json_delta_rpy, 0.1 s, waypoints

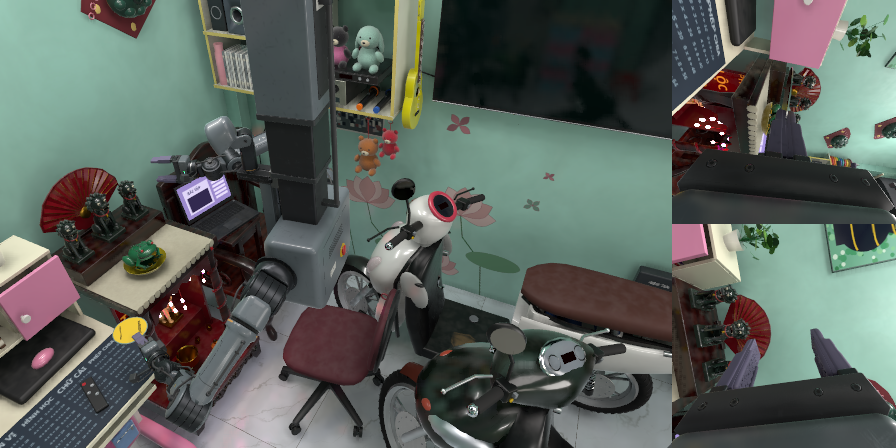R 670 -194 595, 96 28 0, 0 0 100, 70. L 565 259 201, 90 -44 -1, 1 0 100, 0. Base. Camera -450 1018 1500, 26 -74 -62, -95 -31 -3

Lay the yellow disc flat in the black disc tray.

{"right": {"position": {"x": 0.3, "y": 0.0, "z": 0.7}}, "left": {"position": {"x": 11.5, "y": -11.1, "z": 72.6}, "rotation": {"roll": -0.1, "pitch": -0.2, "yaw": -7.4}}, "base": {"forward": 0.2, "left": 0.0, "turn_left": 0.0}}
